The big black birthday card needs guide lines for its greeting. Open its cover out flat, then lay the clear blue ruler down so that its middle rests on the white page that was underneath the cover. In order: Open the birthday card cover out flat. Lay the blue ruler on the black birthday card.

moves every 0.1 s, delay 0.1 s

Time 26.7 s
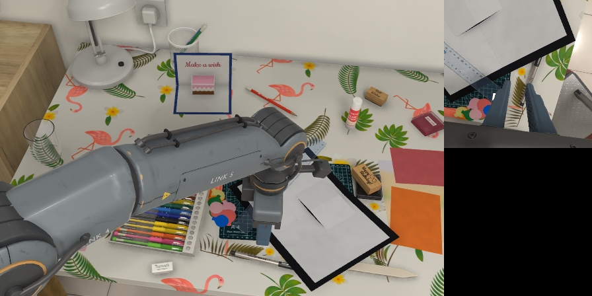C550 R520712367500600500483500401026e443603305

R495519485500511500500
R497512492500506500500
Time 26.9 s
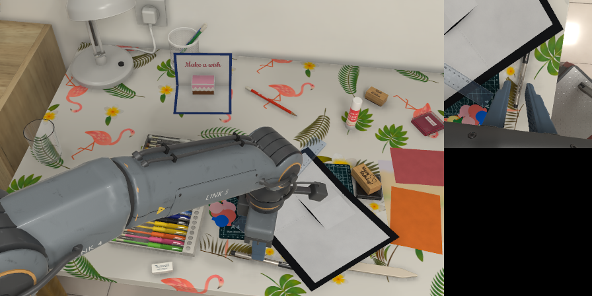C550 R519717363500600500474500403026e443603304

R499504497
hold
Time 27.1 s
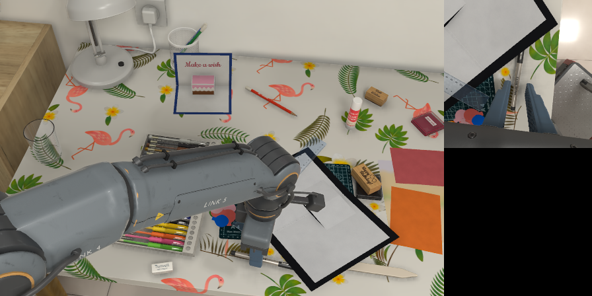C550 R519718363500600500473500404026e443603304

hold
R500504502
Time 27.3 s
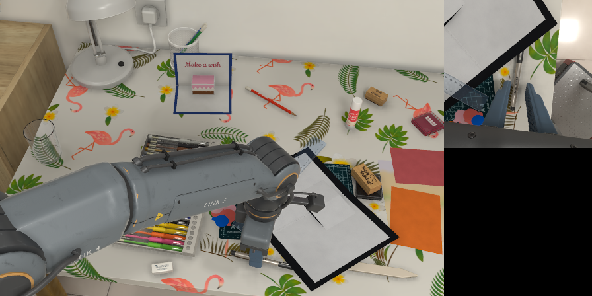C550 R519718363500600500473500404026e443603304

R500508503
R501510502
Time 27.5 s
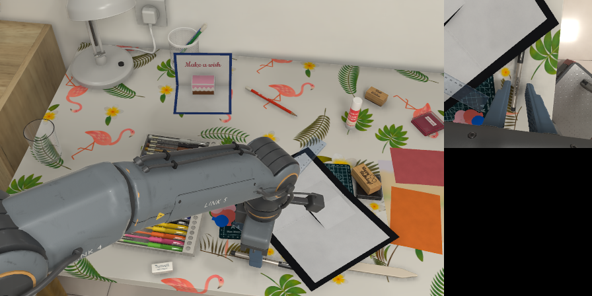C550 R519720363500600500473500404026e444603305

R500508501
R500506500
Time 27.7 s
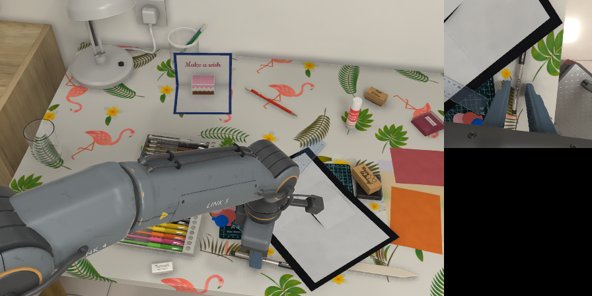C550 R519722364500600500473500404026e444603305

R500503500
hold
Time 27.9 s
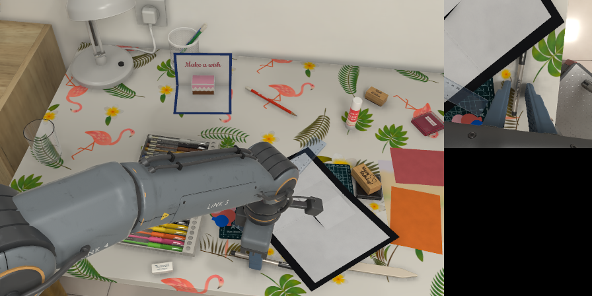C550 R519722364500600500473500404026e445603306

R500500500
R500500500500500500481
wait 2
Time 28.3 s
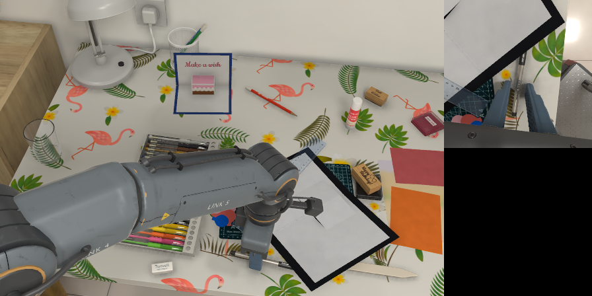C550 R519722364500600500473500404026e445603306

hold
hold
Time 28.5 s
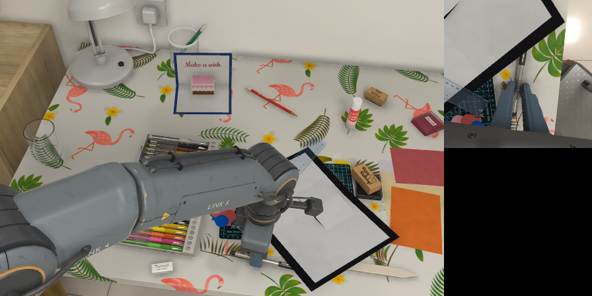C550 R519722364500600500473500404009e445603306

hold
R499500499
R497500498500500500497
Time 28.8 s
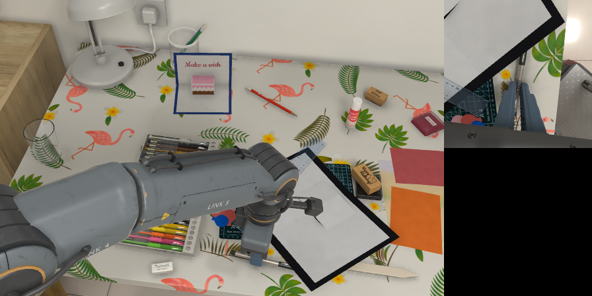C550 R519722363500600500473500404009e444603306

R494500497
R492500495
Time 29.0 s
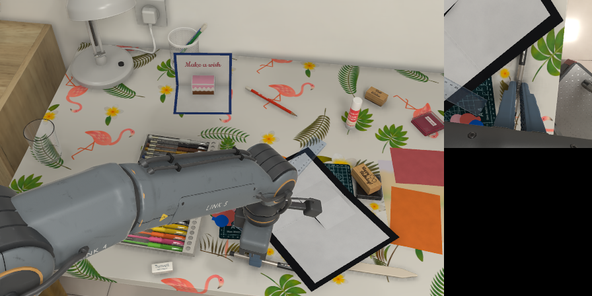C550 R517722363500600500473500404008e444603305

R491500494
R491500495
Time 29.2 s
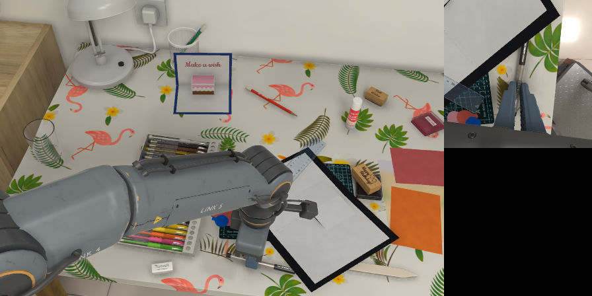C550 R516722361500600500473500404008e442602304

R492500496
R495500497
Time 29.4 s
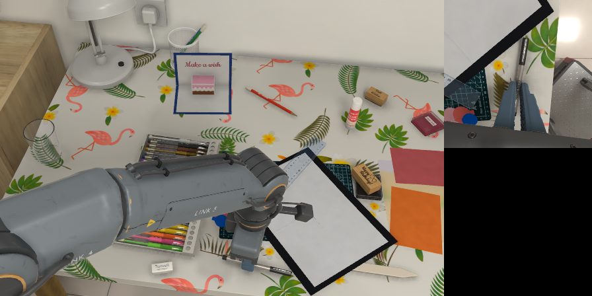C550 R514722361500600500473500404008e440602302

R497500498
hold
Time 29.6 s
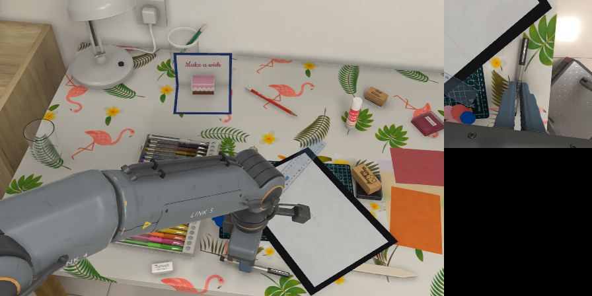C550 R513722360500600500473500404008e440602302

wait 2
R500500500500500500516
hold
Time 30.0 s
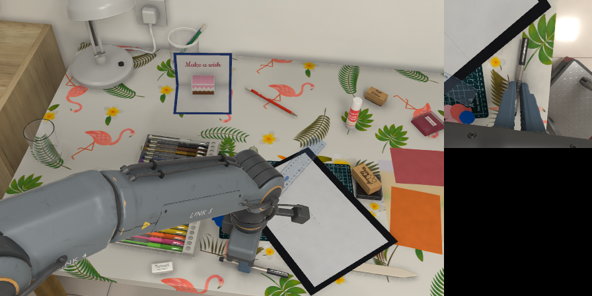C550 R513722360500600500473500404008e440602302

hold
hold
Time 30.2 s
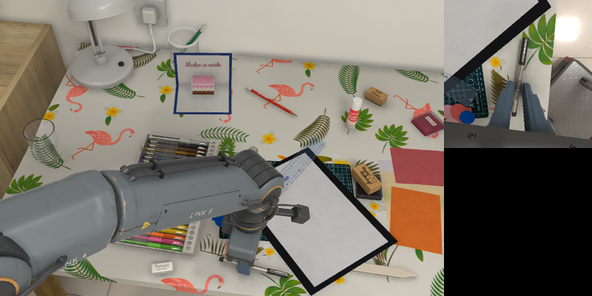C550 R513723360500600500473500404024e440602302

hold
hold
R500493500
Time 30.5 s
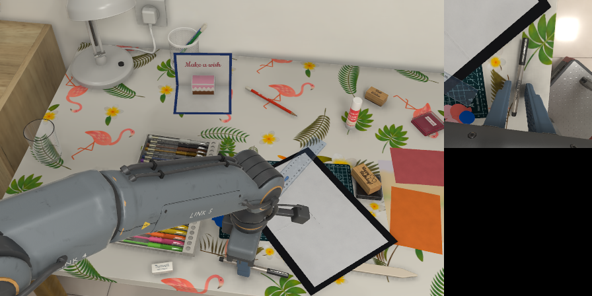C550 R513723360500600500473500404024e440602302

R500482500
R500471500
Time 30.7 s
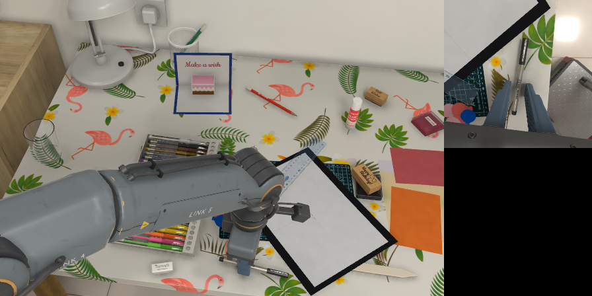C550 R513719360500600500473500404024e438601301

R500463500
R500462500
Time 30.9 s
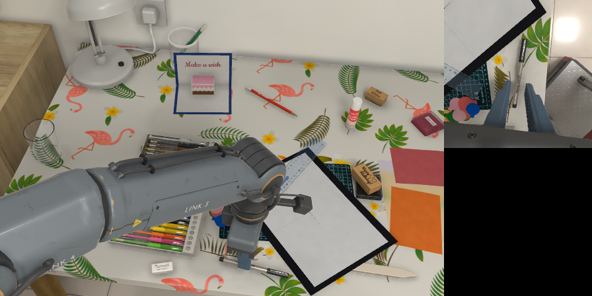C550 R513711360500600500473500404024e436601299

R500465500
R500475500
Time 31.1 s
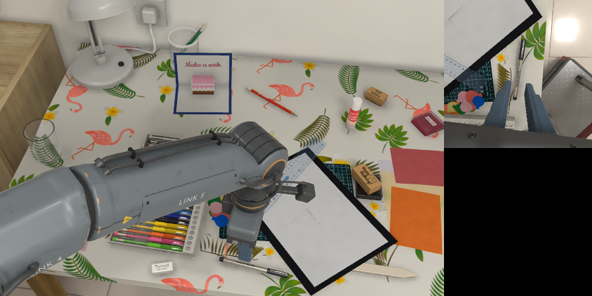C550 R513703360500600500473500404024e434600297

R500489500
R500498500
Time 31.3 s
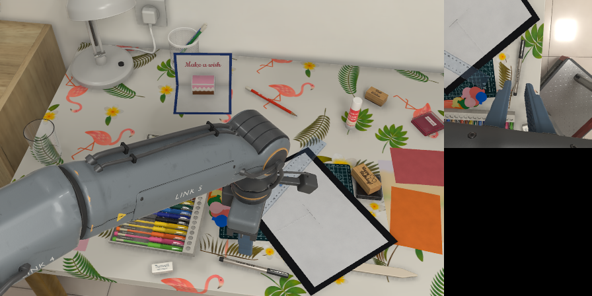C550 R513700360500600500473500404024e433600297

hold
hold
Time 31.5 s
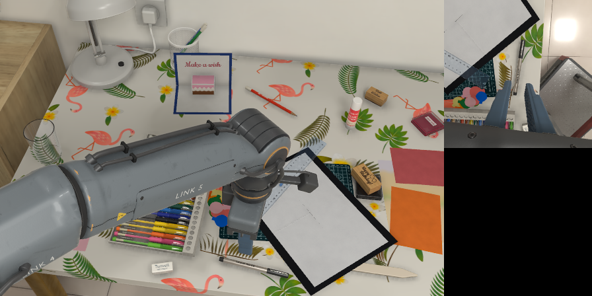C550 R513700360500600500473500404024e433600297

hold
hold
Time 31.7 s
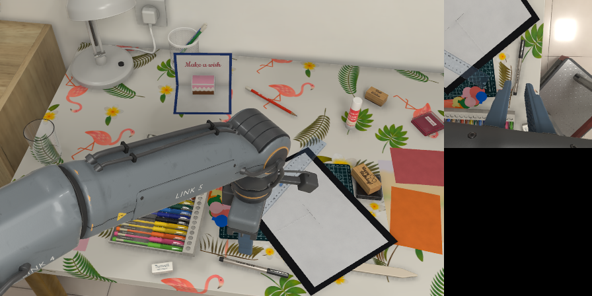C550 R513700360500600500473500404024e433600297

hold
hold
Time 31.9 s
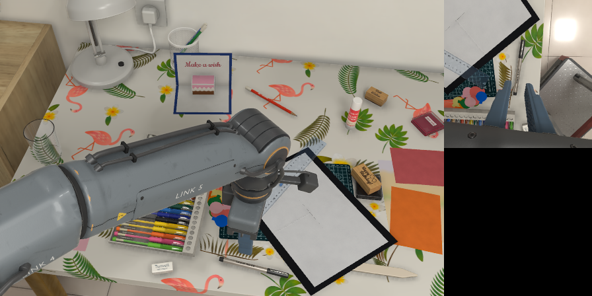C550 R513700360500600500473500404024e433600297

hold
hold
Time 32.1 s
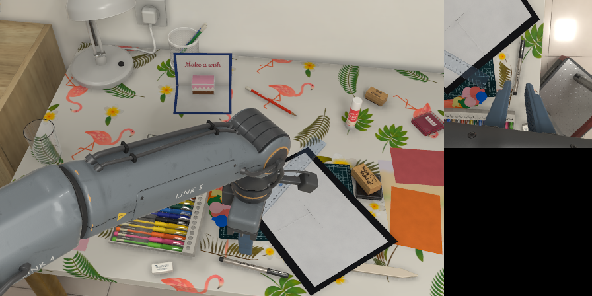C550 R513700360500600500473500404024e433600297

done
